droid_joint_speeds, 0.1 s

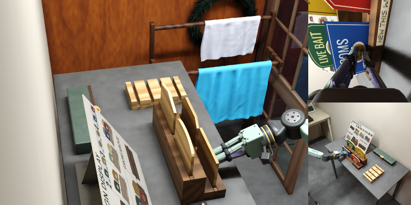R joints -112 90 104 139 -10 -58 4, 649 327 69, 80 47 -38, -32 -19 -93, 13. Torso joints 614. Base. Camera 563 1281 1006, 22 -76 -62, -95 -30 2

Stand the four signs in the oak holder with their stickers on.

[0.20, 0.39, -0.26, 0.01, -0.67, -0.09, -0.04, 0.89, -0.001, 0.000, 0.000, 0.00]
